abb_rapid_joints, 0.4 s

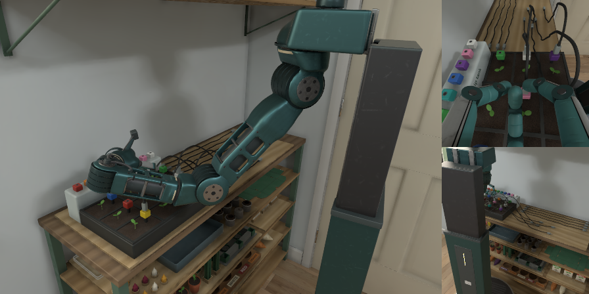R joints -44 35 75 -86 -104 -150, 487 124 1005, 0 -80 -59, -81 34 -47, 17, tips 0 -16 153, 19 11 152, 11 -6 132. Torso joints 675. Base. Camera -101 779 1476, 41 -82 -41, -89 -46 3
MoveAbsJ [-43.8,35.1,75.3,-85.7,-103.9,-150.2], vmax, fine, tool0;
g_MoveTo 16.8;
Set_thumb [0.0,-15.9,152.6];
Set_index [18.8,10.9,152.2];
Set_middle [10.8,-6.2,131.8];
Set_torso [675.3];
Set_base [0.0,0.0,0.0];

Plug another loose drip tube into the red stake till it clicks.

MoveAbsJ [-32.7,32.9,103.1,-64.7,-99.4,-152.0], vmax, fine, tool0;
Set_thumb [0.0,-16.0,152.7];
Set_index [18.8,10.6,152.2];
Set_middle [10.3,-5.7,131.8];
Set_base [-0.2,0.0,0.0];
